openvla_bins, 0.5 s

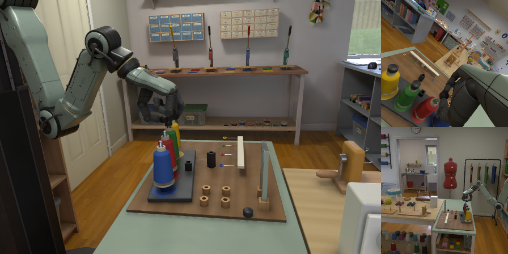R -73 -12 768, 10 95 31, 99 -8 -8, 9, tips 22 36 128, 24 74 130, 8 54 78, -13 50 69. Camera 1282, -4 -95 -31

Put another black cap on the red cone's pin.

128 148 134 128 128 128 0 128 128 128 128 128 128 128 128 128 128 128 128
